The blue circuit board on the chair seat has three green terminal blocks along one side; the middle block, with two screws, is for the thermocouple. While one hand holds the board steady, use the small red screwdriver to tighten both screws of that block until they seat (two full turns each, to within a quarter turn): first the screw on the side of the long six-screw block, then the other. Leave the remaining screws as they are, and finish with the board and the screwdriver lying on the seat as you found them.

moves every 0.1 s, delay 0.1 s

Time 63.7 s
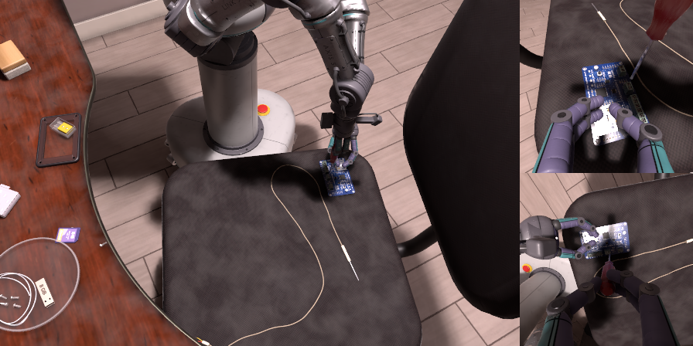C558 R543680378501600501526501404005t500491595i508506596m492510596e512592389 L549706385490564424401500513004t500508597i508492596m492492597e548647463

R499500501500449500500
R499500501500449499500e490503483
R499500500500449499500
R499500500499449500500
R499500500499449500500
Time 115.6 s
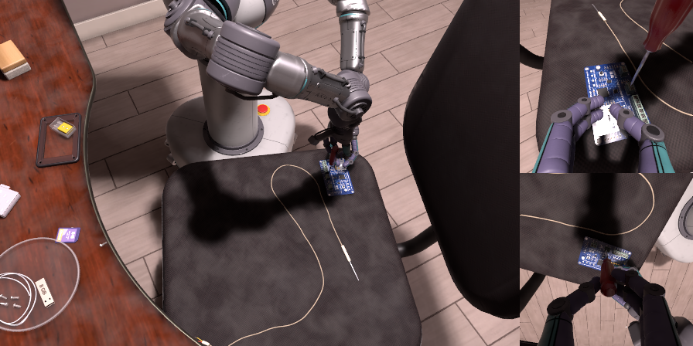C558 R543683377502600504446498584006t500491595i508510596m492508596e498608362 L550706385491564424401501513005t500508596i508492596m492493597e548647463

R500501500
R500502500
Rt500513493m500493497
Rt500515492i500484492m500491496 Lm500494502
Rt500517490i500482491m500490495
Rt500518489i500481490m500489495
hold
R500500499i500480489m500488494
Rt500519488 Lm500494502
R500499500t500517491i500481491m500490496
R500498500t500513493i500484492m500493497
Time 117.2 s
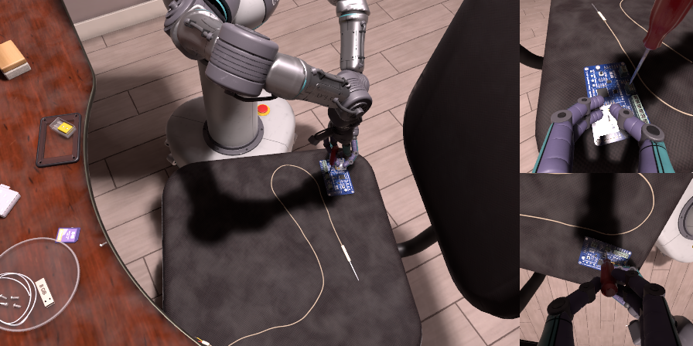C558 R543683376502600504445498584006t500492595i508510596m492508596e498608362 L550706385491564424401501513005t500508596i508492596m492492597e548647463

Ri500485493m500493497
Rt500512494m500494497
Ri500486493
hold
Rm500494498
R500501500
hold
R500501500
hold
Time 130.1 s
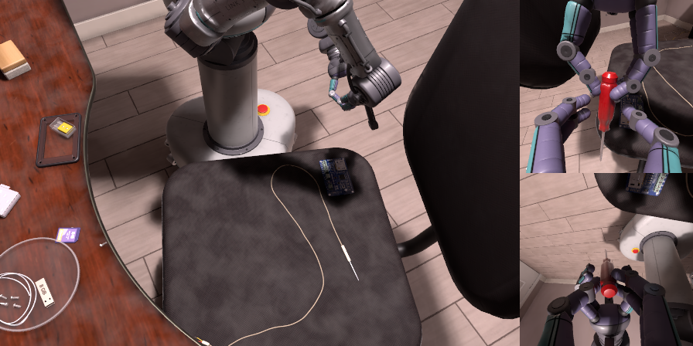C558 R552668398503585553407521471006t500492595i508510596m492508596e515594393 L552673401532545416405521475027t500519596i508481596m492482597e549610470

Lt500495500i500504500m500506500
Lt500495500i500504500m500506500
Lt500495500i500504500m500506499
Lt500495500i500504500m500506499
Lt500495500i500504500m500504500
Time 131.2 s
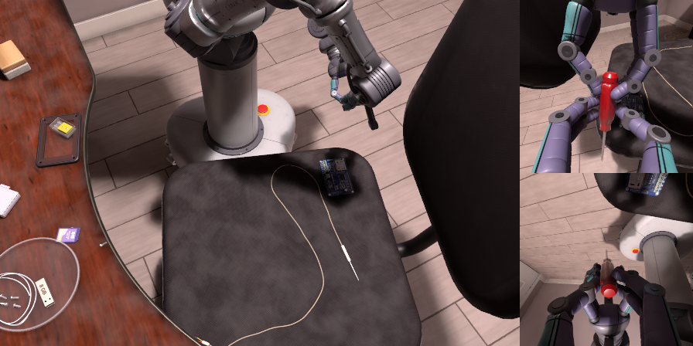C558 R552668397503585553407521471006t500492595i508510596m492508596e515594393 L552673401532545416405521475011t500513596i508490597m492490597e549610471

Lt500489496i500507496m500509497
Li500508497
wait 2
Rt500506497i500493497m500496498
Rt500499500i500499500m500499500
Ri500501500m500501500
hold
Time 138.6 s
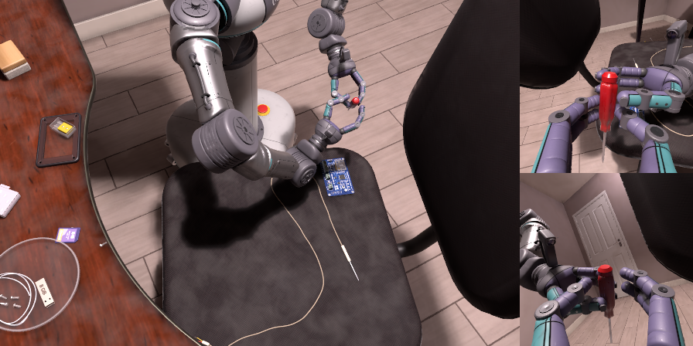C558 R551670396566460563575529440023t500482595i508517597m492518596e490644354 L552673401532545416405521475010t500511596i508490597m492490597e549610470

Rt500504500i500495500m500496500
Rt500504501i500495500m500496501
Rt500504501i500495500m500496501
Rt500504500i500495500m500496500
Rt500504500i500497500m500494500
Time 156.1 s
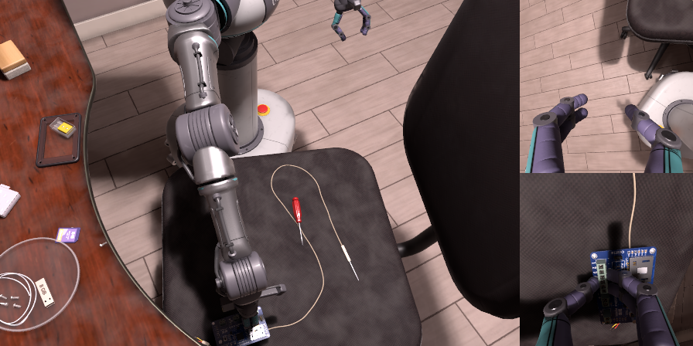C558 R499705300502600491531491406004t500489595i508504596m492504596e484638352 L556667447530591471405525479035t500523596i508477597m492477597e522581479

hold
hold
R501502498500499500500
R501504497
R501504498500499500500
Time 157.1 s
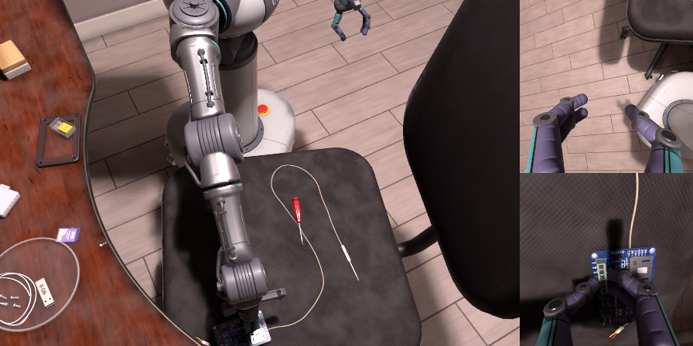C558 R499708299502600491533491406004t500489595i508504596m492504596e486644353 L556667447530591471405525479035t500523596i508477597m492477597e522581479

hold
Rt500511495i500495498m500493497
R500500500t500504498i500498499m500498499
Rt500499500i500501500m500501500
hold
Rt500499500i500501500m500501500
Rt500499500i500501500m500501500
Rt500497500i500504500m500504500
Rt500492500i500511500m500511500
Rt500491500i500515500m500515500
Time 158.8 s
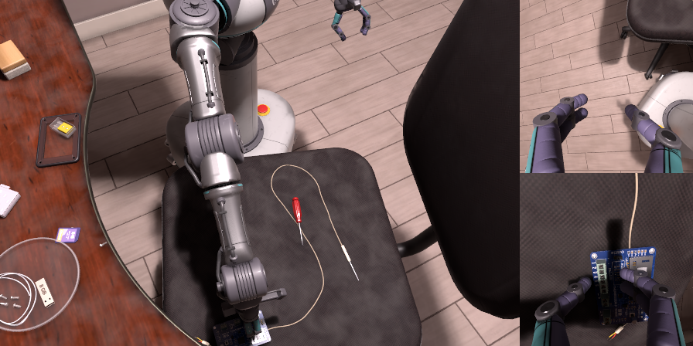C558 R499708299502600491533491406026t500480596i508518596m492518597e486644353 L556667447530591471405525479035t500523596i508477597m492477597e522581479

R500492500
R500486500
R500482500
R500479502
R499478503500499501500
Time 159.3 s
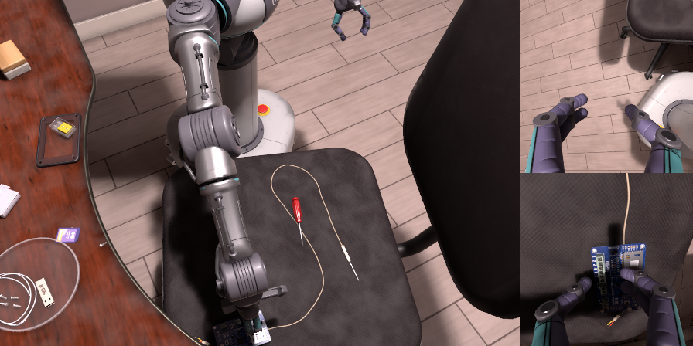C558 R499701299502600491533491406027t500480596i508518597m492518597e484634352 L556667447530591471405525479035t500523596i508477597m492477597e522581479

R498480508499496502500
R498483514498494502500
R498484517497494502500
R497482521495493502500e493460510
R495479527493493502500
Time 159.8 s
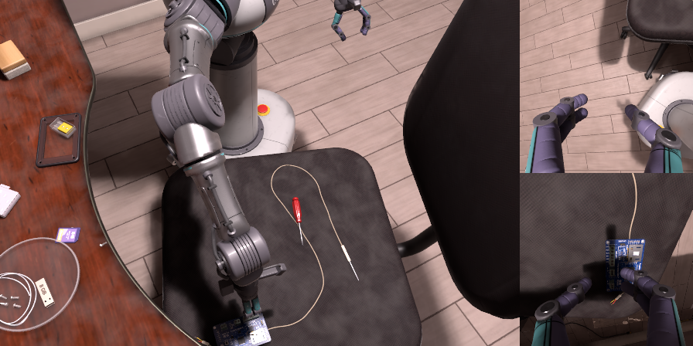C558 R498691306499599487542489410027t500480596i508518597m492518597e478616354 L556667447530591471405525479035t500523596i508477597m492477597e522581479

R492478530492496502500 L500499501
R492480530492498500500
R493482528493501498500
R494483525494503497500
R495485522496504497500
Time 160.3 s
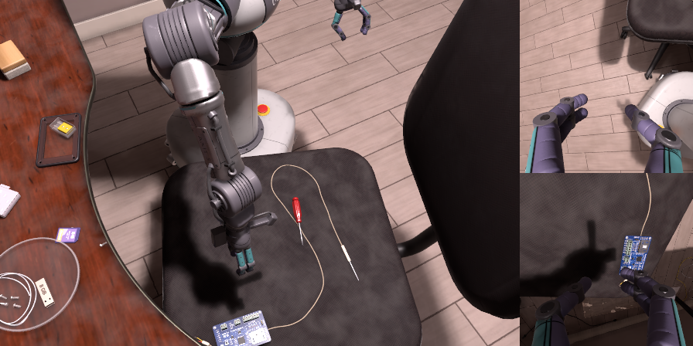C558 R494680320501596473545475414027t500480596i508518597m492518597e479595366 L556667447530591471405525479035t500523596i508477597m492477597e522581480

R496488519497505496500 L500500500
R497490516498505495500
R497491513499505495500
R498493510499505496500
R499495507499504496500
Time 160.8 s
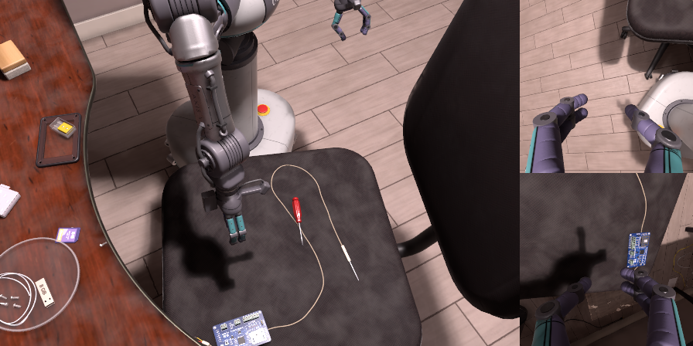C558 R492674329506594468534468412027t500480596i508518597m492518597e479587373 L556667447530591471405525479035t500523596i508477597m492477597e522581480

R499497504
hold
hold
hold
hold
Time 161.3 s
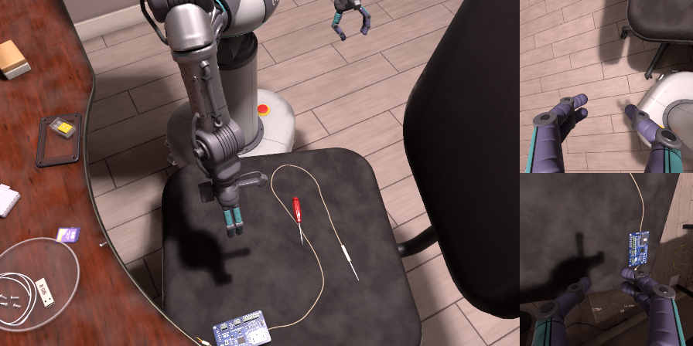C558 R492673331508594467531466411027t500480596i508518597m492518597e478587374 L556667447530591471405525479035t500523596i508477597m492477597e522581480

hold
hold
hold
hold
hold
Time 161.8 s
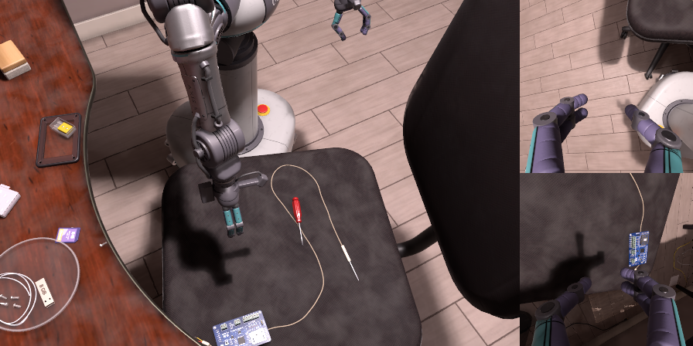C558 R492673331508594467531466411027t500480596i508518597m492518597e478587374 L556667447530591471405525479035t500523596i508477597m492477597e522581480

done
